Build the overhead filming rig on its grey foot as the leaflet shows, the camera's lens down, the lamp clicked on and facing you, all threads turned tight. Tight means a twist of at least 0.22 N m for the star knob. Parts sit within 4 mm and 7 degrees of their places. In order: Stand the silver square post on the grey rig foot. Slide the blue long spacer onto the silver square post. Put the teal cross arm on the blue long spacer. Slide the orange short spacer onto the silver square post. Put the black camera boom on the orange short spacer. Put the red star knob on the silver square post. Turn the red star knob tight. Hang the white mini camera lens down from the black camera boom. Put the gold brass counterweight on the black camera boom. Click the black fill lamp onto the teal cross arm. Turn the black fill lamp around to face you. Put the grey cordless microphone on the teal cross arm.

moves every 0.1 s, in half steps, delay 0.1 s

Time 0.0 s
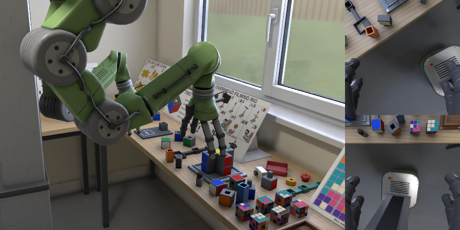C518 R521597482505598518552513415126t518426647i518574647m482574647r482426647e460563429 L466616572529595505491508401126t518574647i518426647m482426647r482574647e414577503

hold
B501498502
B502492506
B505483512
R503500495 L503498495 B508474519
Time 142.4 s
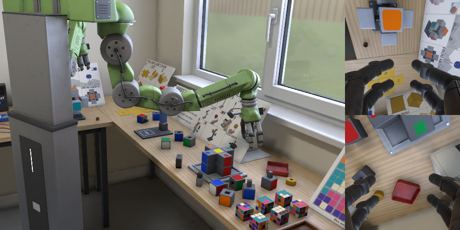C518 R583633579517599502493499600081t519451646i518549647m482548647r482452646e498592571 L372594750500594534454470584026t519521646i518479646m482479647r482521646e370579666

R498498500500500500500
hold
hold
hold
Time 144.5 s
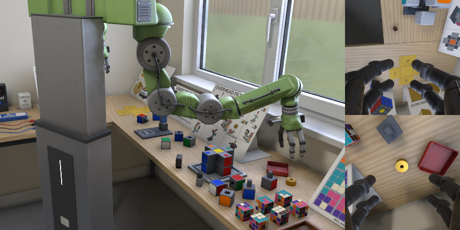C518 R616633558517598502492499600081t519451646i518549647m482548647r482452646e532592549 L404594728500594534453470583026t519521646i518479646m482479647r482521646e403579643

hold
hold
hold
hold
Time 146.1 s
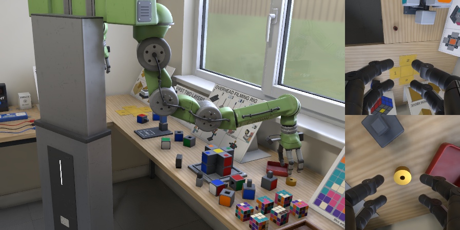C518 R618652558517598501492500600055t519464646i518535646m482535646r482465646e531599549 L405594728500594534454470583026t519521646i518479646m482479647r482521646e403579643

Rr500499500
hold
hold
R496498499
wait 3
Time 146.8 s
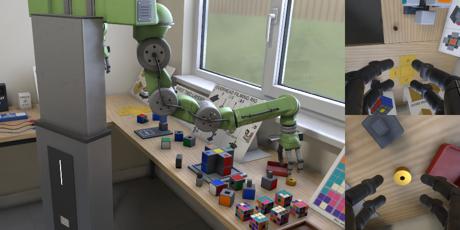C518 R617652558517598501492500600056t519464646i518536646m482536646r482464646e530599549 L405594728500594534454470583026t519521646i518479646m482479647r482521646e403579643

R504518499t500505500i500495500m500495500r500505500
R508538500
R510552500i500495500
R510552500t500504500i500495500m500496500r500504500
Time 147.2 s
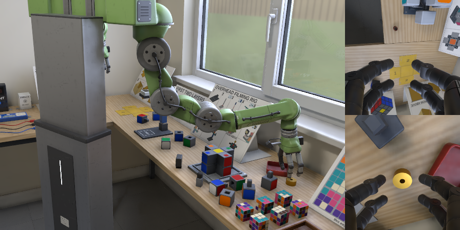C518 R619657558517599501492500600048t519468646i518532646m482532646r482468646e531599549 L405594728500594534454470583026t519521646i518479646m482479647r482521646e403579643

R508546498t500504500i500495500m500496500r500504500
R506532499t500504500i500495500m500496500r500504500
R502518498t500504500i500495500m500496500r500504500
Rt500504500i500495500m500496500r500504500
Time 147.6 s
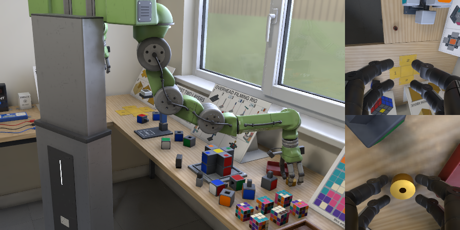C518 R621666558517599501492500600038t519472646i518527646m482528646r482472646e533601549 L405594728500594534454470583026t519521646i518479646m482479647r482521646e403579643

R498500500t500504500i500495500m500496500r500504500
R500500500t500504500i500495500m500496500r500504500
Rt500504500i500495500m500496500r500504500
Rt500504500i500495500m500496500r500504500
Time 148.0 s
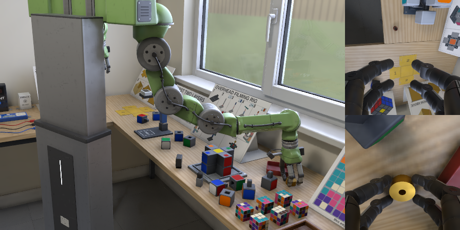C518 R621667558517598501492500600027t519478646i518521646m482523646r482477646e533601549 L405594728500594534454470583026t519521646i518479646m482479647r482521646e403579643

R498500498t500504500i500495500m500496500r500504500
Rt500504500i500495500m500496500r500504500
Rt500499500i500501500m500496500r500504500
Ri500501500m500496500r500504500
